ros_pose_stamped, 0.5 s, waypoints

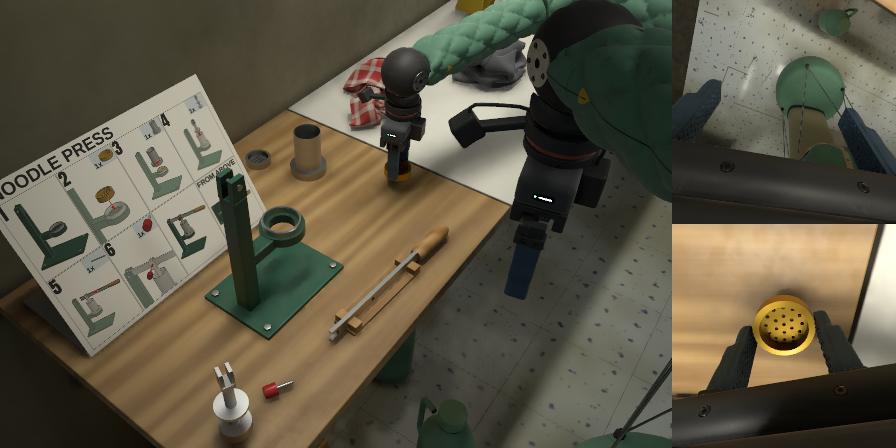R 748 -168 53, 0 0 -100, 3 -100 0, 54. L 444 311 377, 0 0 -100, 0 -100 0, 110. Base. Camera 434 799 821, 31 -66 -68, -91 -42 0
right_pose: {position: {x: 0.7480, y: -0.1683, z: 0.0530}, orientation: {x: 1.000, y: 0.015, z: -0.001, w: 0.000}}
right_gripper: {position: 0.0542}
left_pose: {position: {x: 0.4444, y: 0.3106, z: 0.3771}, orientation: {x: 1.000, y: 0.000, z: -0.001, w: 0.000}}
left_gripper: {position: 0.1100}
base: {forward: 0.0000, left: 0.0000, turn_left: 0.000}

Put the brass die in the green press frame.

right_pose: {position: {x: 0.7914, y: -0.0130, z: 0.1447}, orientation: {x: 0.990, y: 0.138, z: 0.002, w: 0.001}}
right_gripper: {position: 0.0450}
left_pose: {position: {x: 0.4448, y: 0.3118, z: 0.3766}, orientation: {x: 1.000, y: 0.000, z: -0.001, w: 0.001}}
base: {forward: 0.0001, left: -0.0001, turn_left: 0.000}
